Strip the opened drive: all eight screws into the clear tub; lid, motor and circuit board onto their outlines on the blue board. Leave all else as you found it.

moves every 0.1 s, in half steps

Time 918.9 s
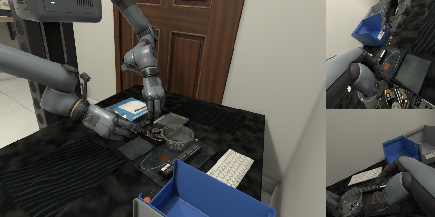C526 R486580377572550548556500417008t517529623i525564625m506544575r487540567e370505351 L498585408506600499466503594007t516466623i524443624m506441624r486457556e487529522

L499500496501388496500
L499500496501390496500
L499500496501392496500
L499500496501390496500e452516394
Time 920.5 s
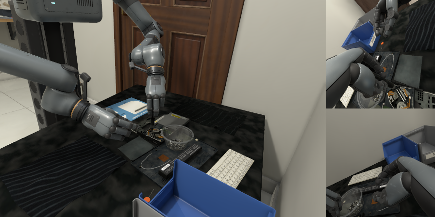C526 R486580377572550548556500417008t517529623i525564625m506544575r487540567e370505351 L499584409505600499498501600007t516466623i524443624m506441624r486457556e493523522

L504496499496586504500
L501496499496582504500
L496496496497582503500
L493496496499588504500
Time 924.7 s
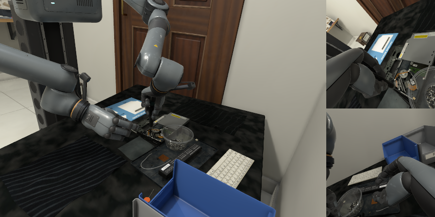C526 R486580376572550548556500417008t517529623i525564625m506544575r487540567e370505351 L500586409493600501546504411007t516466623i524443624m506441624r486457556e498501462

L499502504500398500500e532508553
L497500506500384500500
L496500504500382500500
L496500504501386501500e538510610
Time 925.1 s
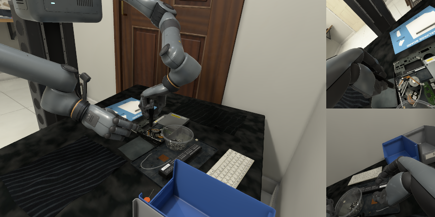C526 R486580377572550549556500417008t517529623i525564625m506544575r487540567e370505351 L499586410495600495597503476007t516466623i524443624m506441624r486457556e506503478

L494500503499390501500
L494500500500392500500
L493500499500396500500e512498602
L494500497500402500500
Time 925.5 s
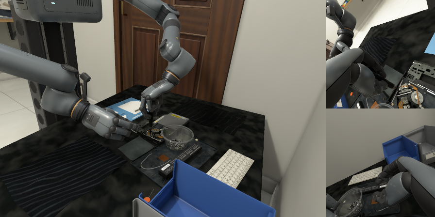C526 R486580377572550549556500417008t517529623i525564625m506544575r487540567e370505351 L498586410501600494586503552007t516466623i524443624m506441624r486457556e511504501

L494500497499410499500
L496500499497420500500
L497500500497432500500
L501500499497438500500e471540547
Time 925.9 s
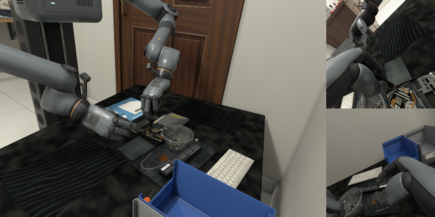C526 R486580377572550549556500417008t517529623i525564625m506544575r487540567e370505351 L498586409504600494545503589007t516466623i524443624m506441624r486457556e510503514

L501500499499436499500
L501500499499430499500
L501500499499424499500
L500500500500418497500
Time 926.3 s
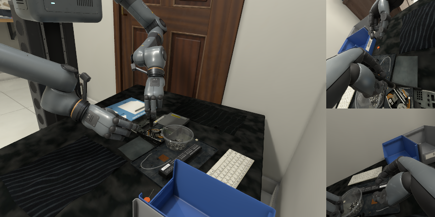C526 R486580377572550548556500417008t517529623i525564625m506544575r487540567e370505351 L498585409506600496501504600007t516466623i524443624m506441624r486457556e497519523

L499500499500418497500
L500500497500418497500
L500500497500418497500
L500500497500418497500t506465483i499517492
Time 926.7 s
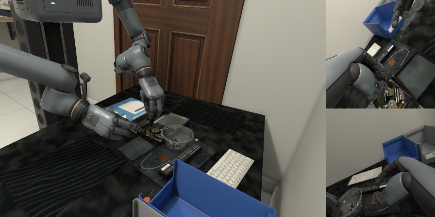C526 R486580376572550548556500417008t517529623i525564625m506544575r487540567e370505351 L498585408507600500437504577007t516466623i524443624m506441624r486457556e478535519

L501500496500418497500
L500500494501418499500
L500500497503420497500e455518423
L500500497503420497500e481504422
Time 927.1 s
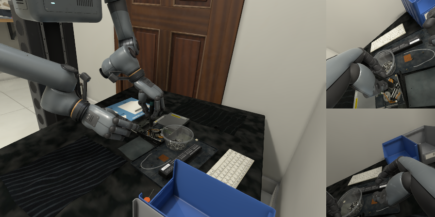C526 R486580376572550548556500417008t517529623i525564625m506544575r487540567e370505351 L499584407506600505404504527007t517466623i524443624m506441624r486457556e465542505

L500498497501422499500
L501492499501434499500
L501486499501458499500
L501488501501518499500e517498520
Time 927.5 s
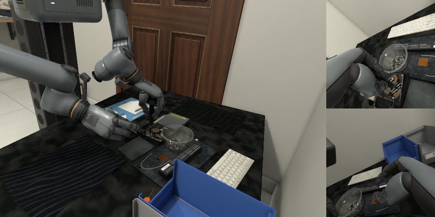C526 R486580376572550549556500417008t517529623i525564625m506544575r487540567e370505351 L499583407504600506401504490007t517466623i524443624m506441624r486457556e460542491

L500496506500576500500e542500583
L499500510500604503500
L497498506500610503500
L499498501499612501500
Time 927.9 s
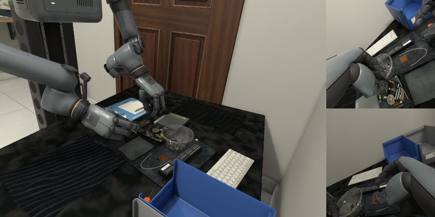C526 R486580377572550549556500417008t517529623i525564625m506544575r487540567e370505351 L499583408507600504415504552007t517466623i524443624m506441624r486457556e471540510

L499496501499610501500
L501494504499612501500e601424563
L503496506497610503500
L506496503499598504500
